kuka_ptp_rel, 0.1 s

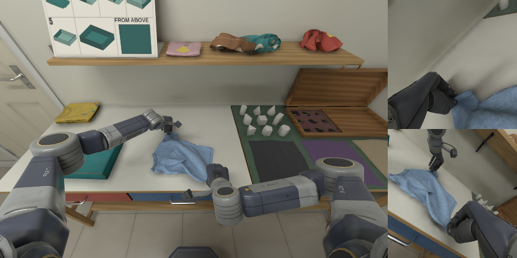R joints 34 62 -118 123 5 -92 100, 386 -65 871, 18 0 -98, 98 0 18, 0, tips 14 40 124, 19 50 125, 4 48 126, -13 47 122, -27 49 109. L joints 23 74 -101 54 58 -36 38, 689 134 828, 5 -1 -100, -98 18 -5, 0, tips 13 -40 124, 21 -47 125, 2 -49 126, -12 -47 122, -27 -49 110. Torso joints 583. Base. Head 0 46. Camera 115 0 1445, 69 0 -72, 0 -100 0

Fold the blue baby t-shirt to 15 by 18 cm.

R: PTP_REL {A1 1.04, A2 0.73, A3 0.61, A4 -0.22, A5 1.05, A6 1.32, A7 -0.94}
